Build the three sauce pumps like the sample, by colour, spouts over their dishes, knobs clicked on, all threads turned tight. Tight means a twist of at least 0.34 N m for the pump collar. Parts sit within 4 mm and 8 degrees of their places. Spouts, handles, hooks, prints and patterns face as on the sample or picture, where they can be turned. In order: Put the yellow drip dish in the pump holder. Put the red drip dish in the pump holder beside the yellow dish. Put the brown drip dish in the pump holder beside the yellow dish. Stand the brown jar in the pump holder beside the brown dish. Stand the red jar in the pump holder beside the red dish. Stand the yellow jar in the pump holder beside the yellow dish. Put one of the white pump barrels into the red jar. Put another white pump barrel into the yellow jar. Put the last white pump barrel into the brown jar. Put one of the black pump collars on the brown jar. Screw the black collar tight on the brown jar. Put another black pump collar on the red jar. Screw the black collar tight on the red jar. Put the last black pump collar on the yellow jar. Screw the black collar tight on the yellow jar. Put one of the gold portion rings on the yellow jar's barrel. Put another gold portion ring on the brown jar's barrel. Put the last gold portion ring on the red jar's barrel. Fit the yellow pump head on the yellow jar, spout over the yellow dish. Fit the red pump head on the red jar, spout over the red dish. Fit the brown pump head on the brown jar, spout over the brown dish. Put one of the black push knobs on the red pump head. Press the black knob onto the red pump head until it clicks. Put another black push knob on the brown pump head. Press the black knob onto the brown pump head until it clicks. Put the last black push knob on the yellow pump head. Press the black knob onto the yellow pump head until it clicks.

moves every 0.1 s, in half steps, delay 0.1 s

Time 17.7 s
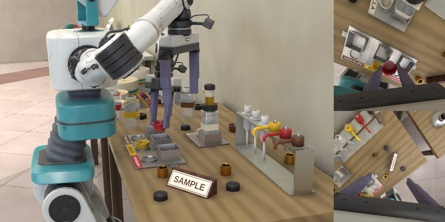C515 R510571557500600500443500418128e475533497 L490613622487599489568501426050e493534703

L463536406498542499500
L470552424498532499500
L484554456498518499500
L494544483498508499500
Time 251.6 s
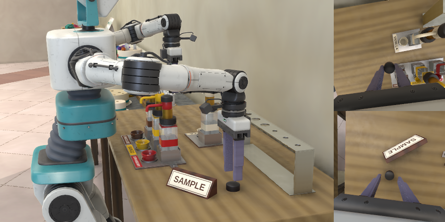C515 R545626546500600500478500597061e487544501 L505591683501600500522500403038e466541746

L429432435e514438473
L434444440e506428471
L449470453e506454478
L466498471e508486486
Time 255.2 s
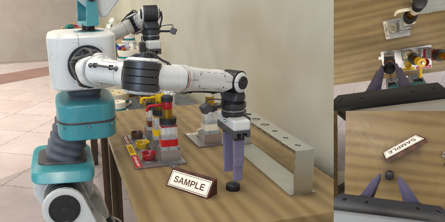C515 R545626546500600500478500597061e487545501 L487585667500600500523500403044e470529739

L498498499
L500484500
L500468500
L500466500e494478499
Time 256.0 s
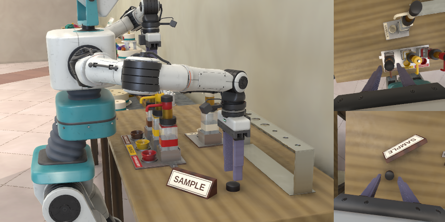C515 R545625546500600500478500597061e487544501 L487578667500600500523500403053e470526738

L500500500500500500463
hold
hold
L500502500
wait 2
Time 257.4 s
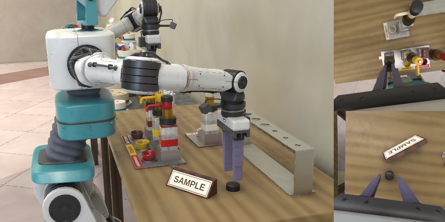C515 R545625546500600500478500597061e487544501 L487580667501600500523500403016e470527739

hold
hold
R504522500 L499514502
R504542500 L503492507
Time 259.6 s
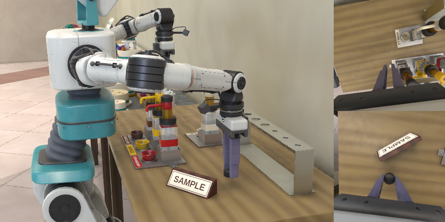C515 R544625554500600500479500598038e489543503 L500588688500600500523501403016e460536749

R475438597e538468534
R473442600e545468545
R472446602e545464550
R468448602e541462552
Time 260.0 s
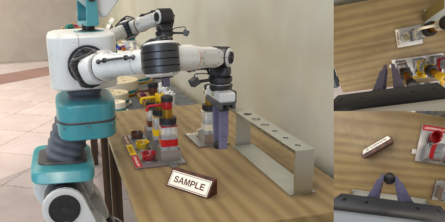C515 R539611575500600499478500598038e498537511 L500588688500600500523500403016e460536749

R464446600e538460557
R457448596e534462560
R452446592e528458563
R445446588e522456564
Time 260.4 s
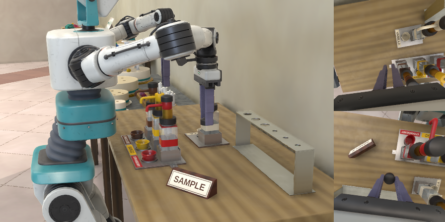C515 R530599597500600499478501598038e507528524 L500589688500600500523501403016e460536749

R439446587e517454566
R435448582
R430448579
R426448577
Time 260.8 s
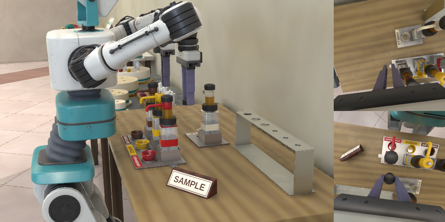C515 R514586618500600499478501598038e511515544 L500588688500600500523501403016e460536749

R426452574
R428460571
R433470565
R451492548
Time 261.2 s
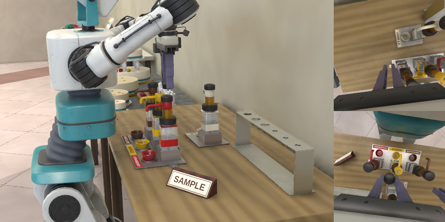C515 R500577633500600499478501598038e511508557 L500588688500600500523501403016e460536749

R472510528
R488510512
hold
hold
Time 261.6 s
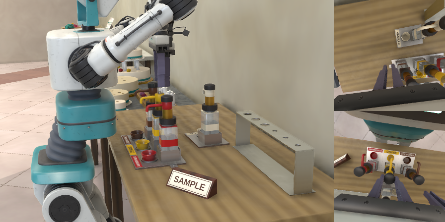C515 R494578638500600500479500598038e510506565 L500588688500600500523500403016e460536749

hold
R500516500501498498500
R500530500
R497528501
R500518500
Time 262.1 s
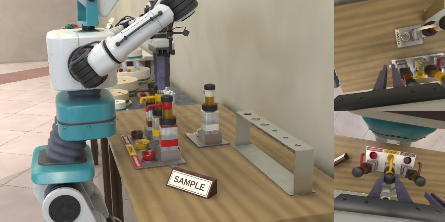C515 R494581638500600500478500597038e511507565 L500588688500600500523500403016e460536749

R500512500
R500510500e499498502
hold
hold
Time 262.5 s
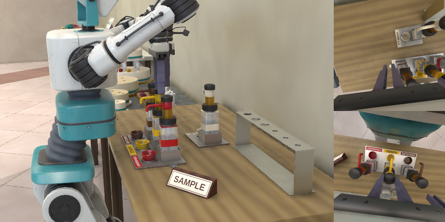C515 R494584638500600500478500597038e511507565 L500588688500600500523500403016e460536749

hold
R500512500
R500516500
hold
hold
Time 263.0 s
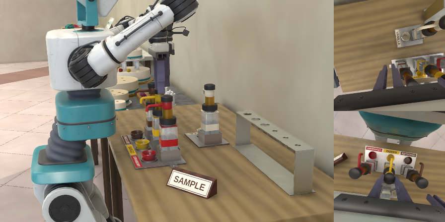C515 R494584638500600501478500598038e511507565 L499588688500600500523500403016e460536749

R500520500
R500522500
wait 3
R500524500
hold
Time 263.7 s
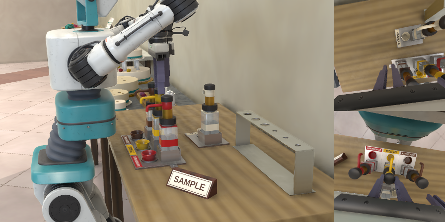C515 R494584638501600501478499598038e511507565 L499588688500600500523500403016e460536749

R500524500
hold
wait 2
R500514500
R500508500499500502515
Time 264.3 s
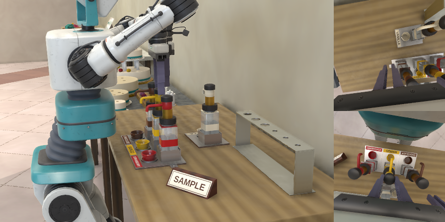C515 R494585638501600501478499598038e511507565 L499588688500600500523500403016e460536749

R500506500
hold
hold
R500498500
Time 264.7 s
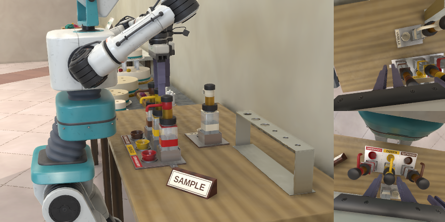C515 R494586638500600500478500598053e511508566 L500589688500600500523500403016e460536749

R500484500
R500468500
R498466499
R498472499
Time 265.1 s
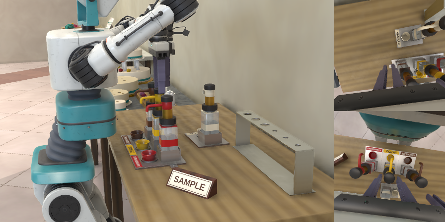C515 R494582638500600500478500598053e511506565 L500588688500600500523500403016e460536749

R500484500
hold
R500500500
R500500500500500500463
hold
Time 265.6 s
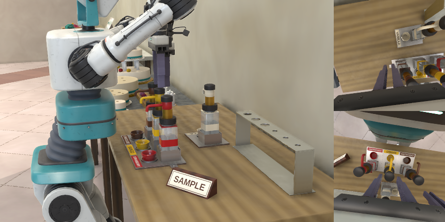C515 R494578638500600500478500598053e510505565 L500588688500600500523500403016e460536749

hold
hold
hold
hold
R500502500
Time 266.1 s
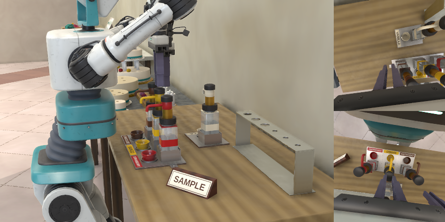C515 R494578638500600500478500598016e510505565 L500588688500600500523500403016e460536749

R500512500
R500522500
R500522500
R500526500
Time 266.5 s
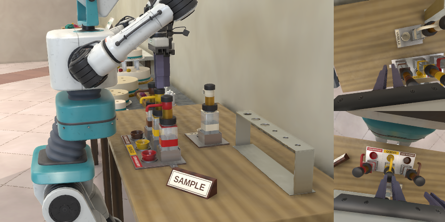C515 R494580638500600501478499598016e510506565 L500588688500600500523500403016e460536749

R500534500
R500540500
R498540499
R498540499
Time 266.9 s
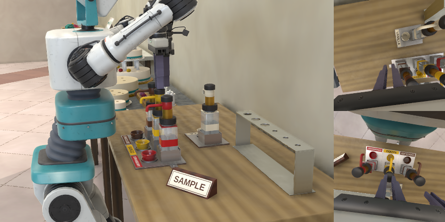C515 R494580638501600501478499598016e510506565 L499588688500600500523500403016e460536749

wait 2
R498516499
R500490496499498502522
R504454477
R509420457500500500540
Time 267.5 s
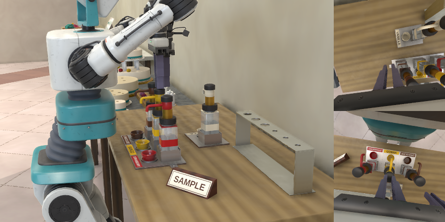C515 R494580638500600500477500597016e510506565 L500589688500600500523500403016e460537749

R515418439500502500540
R515430435500500500540
R513448447500500500526e480492448
R509468466e486494469
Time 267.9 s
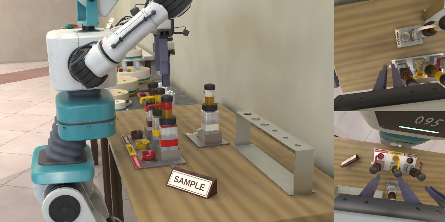C515 R497561624500600501478499597080e505502548 L500588688500600500523500403016e460537749

R503484483e494496487
hold
hold
hold
